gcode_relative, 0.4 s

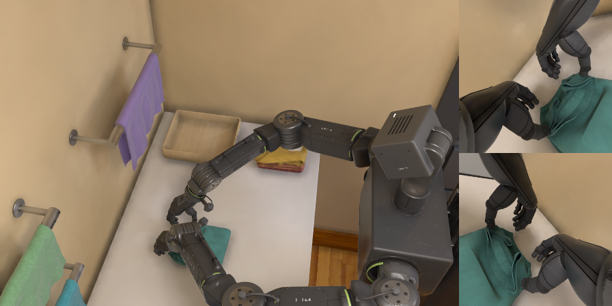R 621 -97 843, -13 5 -99, 94 31 -11, 40, tips 13 13 105, 18 66 105, 3 66 105, -10 66 103, -23 68 92. L 627 1 843, -14 -4 -99, -92 36 11, 41, tips 13 -13 105, 18 -66 105, 3 -66 105, -11 -66 102, -23 -68 92. Base. Camera 322 707 2121, 13 -65 -75, -98 -19 0

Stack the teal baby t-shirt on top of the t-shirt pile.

T1 G91 G1 X19.6 Y-2.2 Z1.7 A1.3 B-4.2 C0.0 S40.4
T2 G91 G1 X19.8 Y0.8 Z1.6 A-1.6 B-4.1 C0.0 S41.1
